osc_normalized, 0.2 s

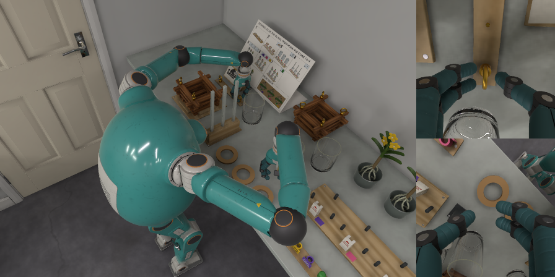R 305 -313 206, -1 -1 -100, -70 71 0, 25, tips 0 -22 146, 12 21 147, -12 20 146. L 556 216 38, -1 1 -100, 100 0 -1, 23, tips 0 21 145, 12 -19 146, -12 -19 146. Base. Camera -232 -705 1178, 34 53 -78, 85 -53 1

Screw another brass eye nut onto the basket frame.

[0.000, 0.000, 0.000, 0.000, 0.000, 0.000, 0.60, 0.000, 0.000, 0.000, 0.000, 0.000, 0.000, 0.000, 0.000, 0.000, 0.000, 0.000, -0.052, 0.000, 0.000, 0.000, 0.64, 0.000, 0.000, 0.000, 0.000, 0.000, 0.000, 0.000, 0.000, 0.000, 0.000, 0.000, 0.000]
